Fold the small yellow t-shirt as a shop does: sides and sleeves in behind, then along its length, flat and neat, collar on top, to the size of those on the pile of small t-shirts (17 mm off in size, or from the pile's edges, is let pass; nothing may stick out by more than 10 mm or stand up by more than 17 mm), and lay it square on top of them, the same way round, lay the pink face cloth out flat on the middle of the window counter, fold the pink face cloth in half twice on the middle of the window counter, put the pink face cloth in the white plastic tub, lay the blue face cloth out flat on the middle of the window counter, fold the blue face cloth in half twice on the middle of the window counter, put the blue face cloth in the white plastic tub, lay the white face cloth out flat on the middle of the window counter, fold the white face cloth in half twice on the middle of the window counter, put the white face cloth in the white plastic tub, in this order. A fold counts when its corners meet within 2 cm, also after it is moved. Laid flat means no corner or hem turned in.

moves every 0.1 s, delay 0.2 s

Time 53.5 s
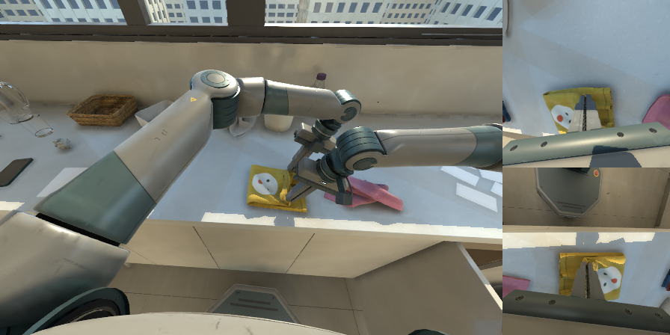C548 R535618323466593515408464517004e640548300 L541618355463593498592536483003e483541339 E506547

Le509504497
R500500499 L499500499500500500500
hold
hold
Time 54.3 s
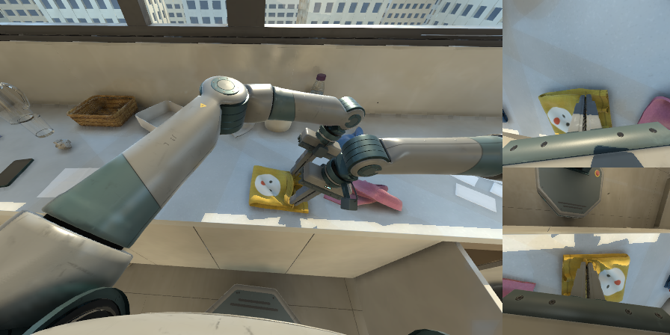C548 R538621322465592515409463517004e644551296 L544621354462592498591537483003e487544337 E506547

hold
hold
hold
hold
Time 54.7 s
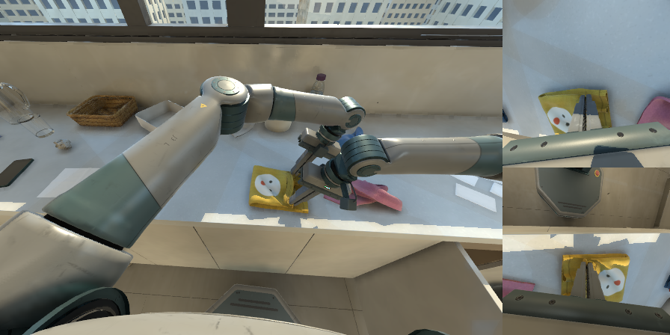C548 R538621322465592515409463517004e644551296 L544621354462592498591537483003e487544337 E506547

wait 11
R500499499500500497510 L500499499499500497510
R502500499499500494518 L502499499499500494518
R503500499499500491500 L503499499498500491500
R504500498498500490510 L504499499498500490511
R505499498498500490500 L505499498498500490500
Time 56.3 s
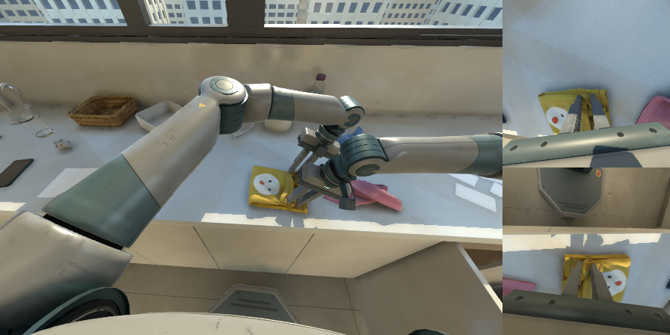C548 R538621322467593515408465517022e642551298 L544621354464593498592535482021e486544338 E506547

R507499498498500490500 L507499497499500490500
R509500497499500491500 L509499497499500491500
R511501497499500491500 L510499497499500492500
R513501497499500492500 L513500496498500492500
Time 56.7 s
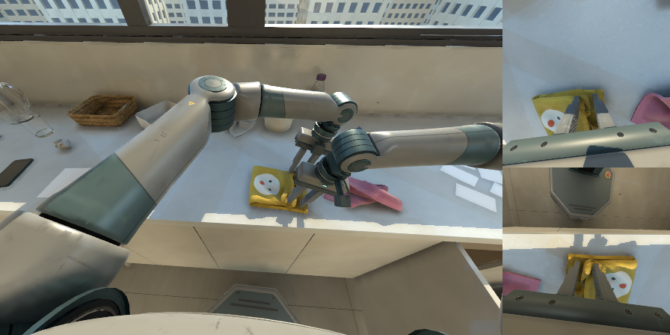C548 R540621322478597513405476518032e638547302 L547621354475597496595524482032e480544340 E506547

R515501496499500493500e500492500 L515501495498500493500e501502499
R517502496499500493500 L517501496499500493500e503505499
R518502495499500493503 L517501496499500493500e504505499
R517502496499500493500 L517501496499500492500e501506500
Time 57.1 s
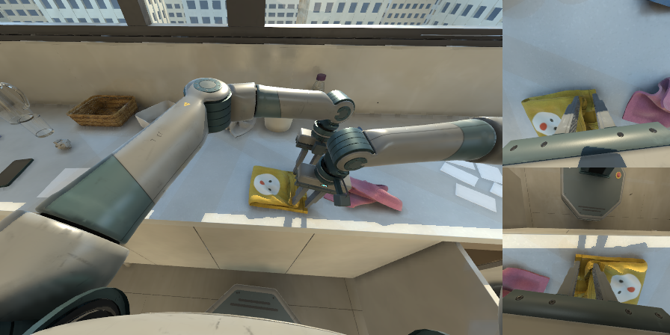C548 R545622321487599511403485518032e636545304 L551621353484599494597515481032e478545341 E506547

R515501496499500492500 L515501496499500493500e501508500
R511501497499500492500 L511501497499500493500e496506501
R508500498499500493505 L508500497499500493507
R504497498499500495500 L503498498
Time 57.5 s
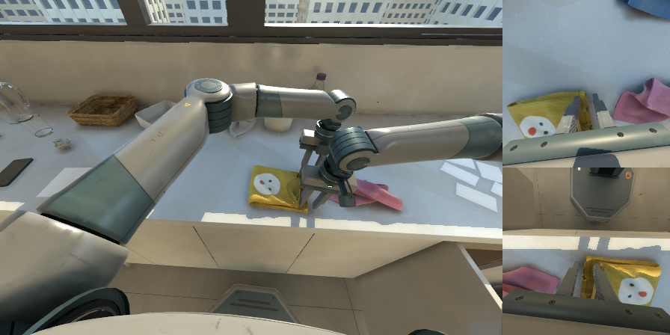C548 R550623320495599510402493518035e636542303 L557622352492599493598507481032e479546341 E506547

R501493499499500497505 L501493499499499497512
R499487499 L499488499
R498483499500500500505 L498483499500500499518
R496478500 L496479499
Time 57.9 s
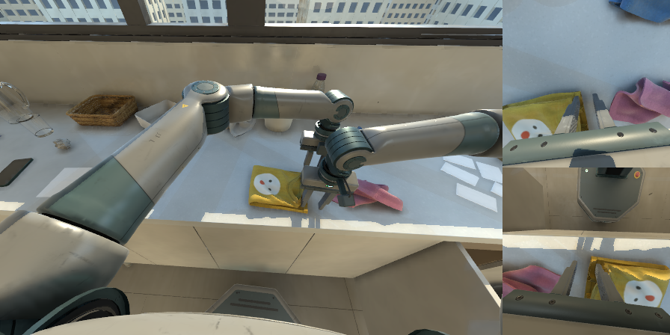C548 R553622319501600509402500518045e635540305 L559621351498600492598500481032e477547341 E506547

R495476499 L495477500
R495482499 L495482500
hold
hold
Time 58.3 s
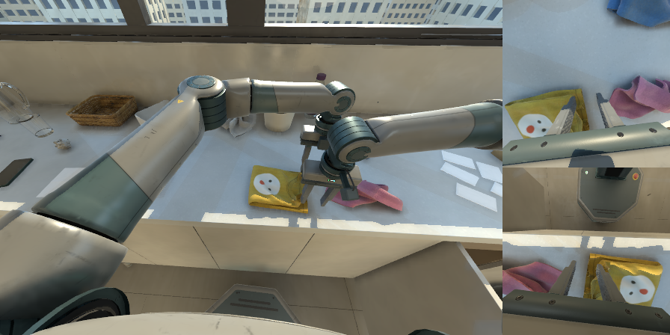C548 R552616320501600509402500518050e634536305 L558615351499600492598500481050e475544342 E506547

hold
hold
R499499499
hold
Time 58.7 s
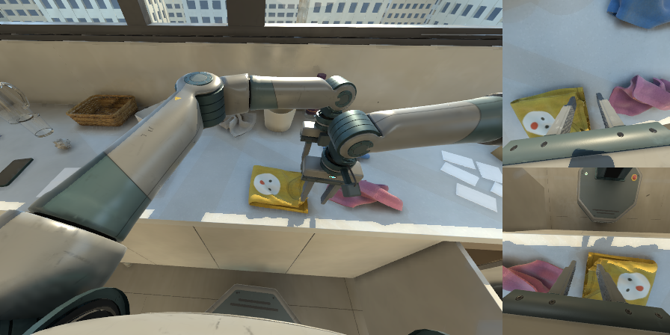C548 R552613320501600509402500518050e634535305 L558613351499600491598500481050e475543342 E506547

L498499499
hold
L498499499
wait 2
R494499500500500500497 L494499500500500500497
R488500501500500500494 L489500500500500500493
R482501502501500499500 L483501501499500500500
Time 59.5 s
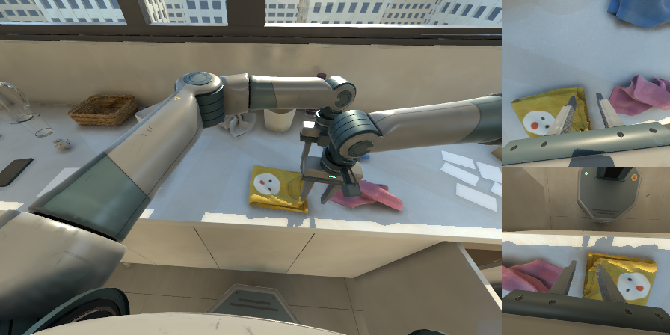C548 R552613320501600509402500518048e634535305 L558613351499600491598500481050e475543342 E506547

R480503502501500499495 L481503501499500500495
R481504502 L482505501
R484506501501501500500 L485506501499500501500
R489509500 L489508500e494505502
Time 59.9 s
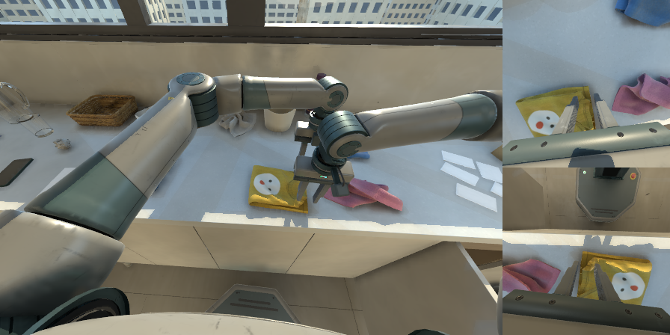C548 R546614321502600509402500518039e629535309 L553614352499600491598500481038e471543343 E506547

R493512500 L493510499e497506501
R496515500 L495513499e499508501
R497517500 L497516499e498510500
R497516499 L497516500e499509500
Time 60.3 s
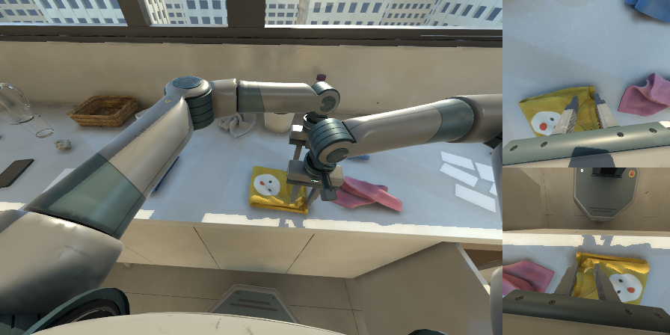C548 R543619321502599510402500519039e625537313 L550618352498599490598500481038e467546344 E506547

R498515499 L498514500
R499509499 L499508499
R499504499
hold
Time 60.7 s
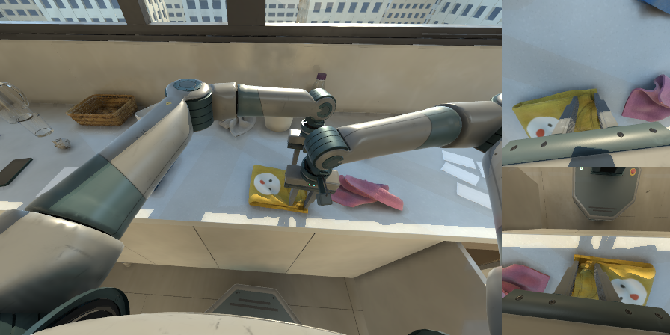C548 R543623321502600510402500519039e624541313 L549622353498599490598500481038e467547344 E506547

hold
hold
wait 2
R499500499500500500497 L498499499500500499497
R498500499
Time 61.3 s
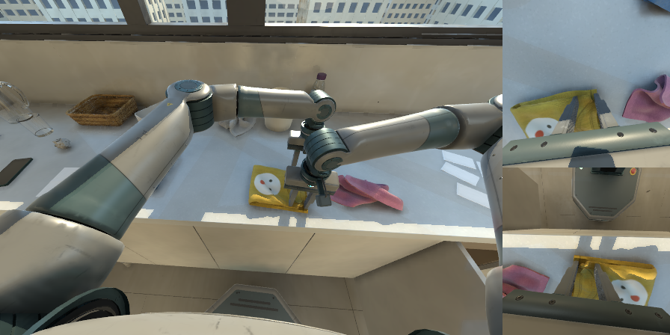C548 R543623321502599510402500519039e624542314 L549623352498599490598500481038e467547344 E506547

R498499500500500500497 L497499500500500500497
R497499500 L497499500
R497499500500500500497 L497499500500500500497
hold
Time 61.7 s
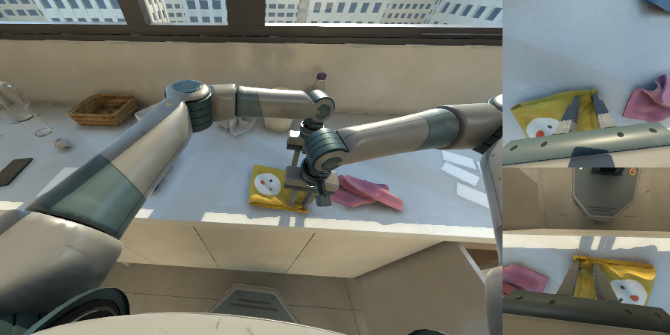C548 R542624321502600510402500519033e624542314 L549623353498599490598500481032e466548344 E506547

R497500499501500499497 L497499499500500500497
L497499499
R497500499500499500497 L497499499500500500497
L497499500
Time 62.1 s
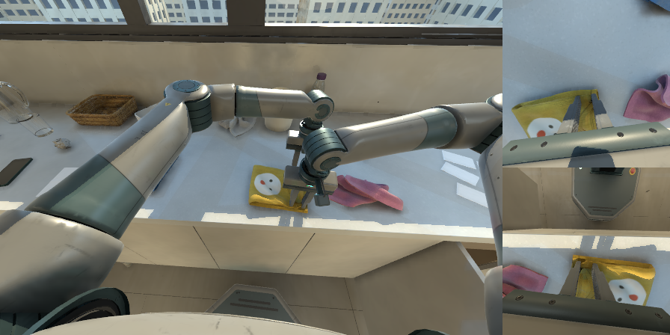C548 R542624321502599510402500519027e624542314 L548623353498599490598500481026e466548344 E506547

R497499500500500500497 L497499500500500500497
hold
R497499499500500500497 L498499499500500500497
R498500499500500500500e498497501
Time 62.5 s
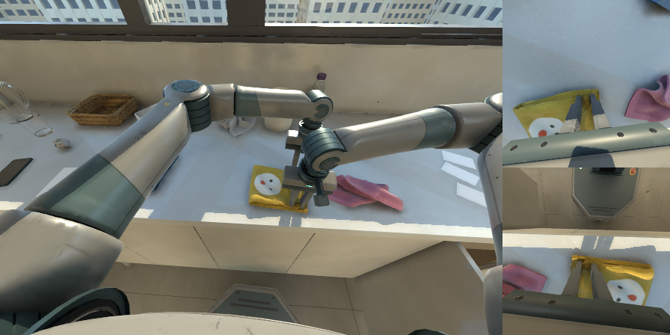C548 R541624321502599510402500519022e623542315 L547623353498599490598500481021e465548345 E506547

R499500499500500500497e500499500 L499499499500500500497
Re499498500
R499500499500500500497 L499500499500500500497
hold
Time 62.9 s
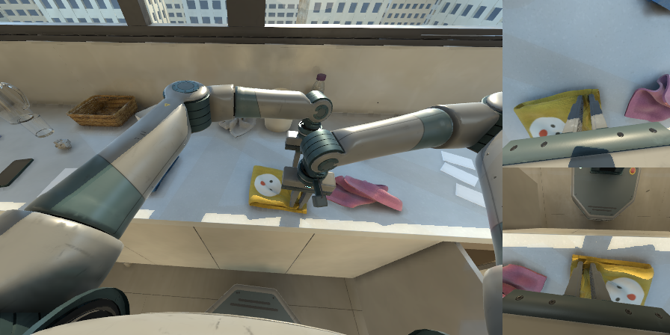C548 R541624322502599510402500519017e622542315 L547624353498599489598500481015e465548345 E506547

R499499499500500500497 L499499499500500500497
hold
R499500499500500500497 L499500499500500500497
hold
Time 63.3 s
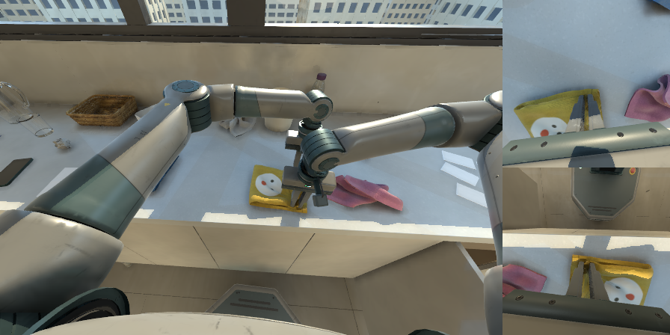C548 R541624321502599510402500519013e623541315 L547623353498599489598500481009e465548345 E506547

R499500499500500500497
R498498499 L498498499
R497495499 L497495499501500499497
R496491500 L496491499
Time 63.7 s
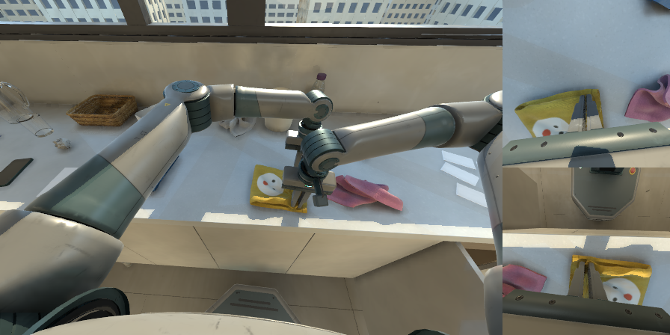C548 R541624322502599510402500519010e623541315 L547623353497599489598500481004e466548345 E506547

R496489500500500499497 L496489500
R496486500 L496487500
R497485499 L497486500
R498483499500500500500 L498484499500500500507
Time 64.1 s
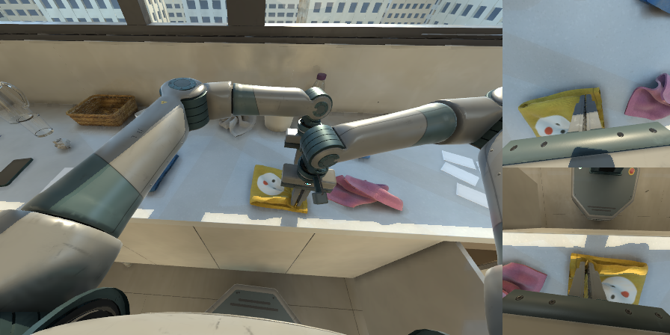C548 R540621322502599510402500519008e622539315 L547621353498600490598500481003e464546345 E506547

R499481498 L499482499
R500480497 L500480500500500500507
R502480496 L501480501
R504485496 L503485501
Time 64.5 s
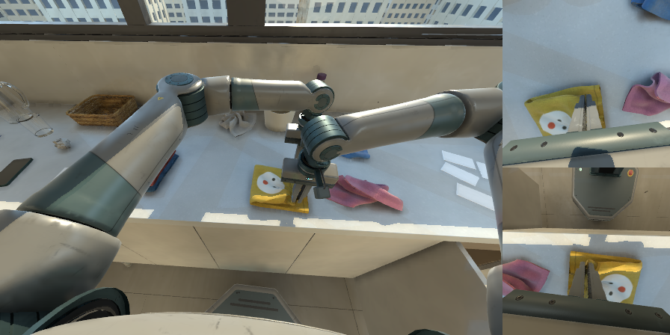C548 R540616322502599510402500519007e621536315 L546615353498599490598500481004e463544345 E506547

R506494496 L505494500
R508504496 L507503499
R510511496 L509510499
R510515497 L509514498500500500500
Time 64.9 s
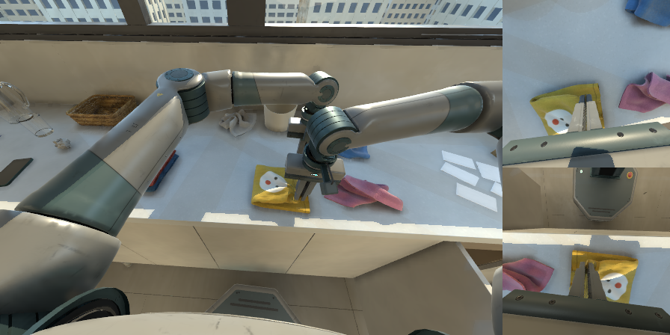C548 R541612321502599510402500518007e623532313 L548611354498599490598500481004e465542344 E506547

R508515497 L507515498
R506514497 L505514498e509509499
R503513497 L503512499e507507499
R502512498 L502511499e505504499
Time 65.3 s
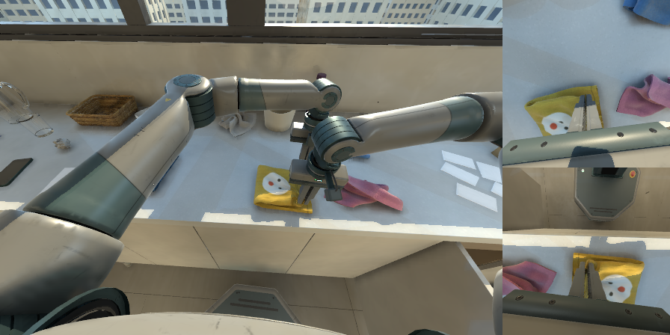C548 R545616320502599510402500519007e626536311 L551616353498599490598500481004e468544344 E506547

R501511499 L501511499e503506499
R501507499 L501507499e503506500
R500504499
hold
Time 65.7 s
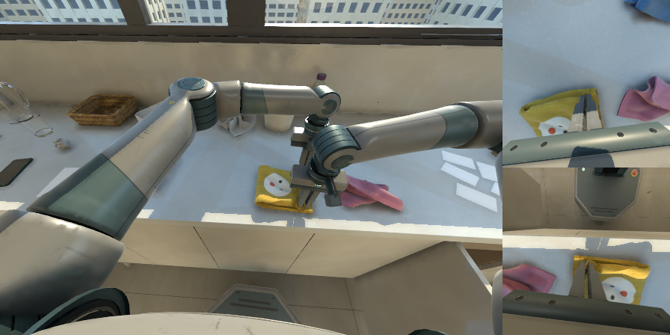C548 R546620320502599510402500519007e627539311 L552620353498599490598500481004e469546344 E506547

hold
hold
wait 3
R498504499500500500504 L498503499500500500510
R497508499500500500508 L497507499
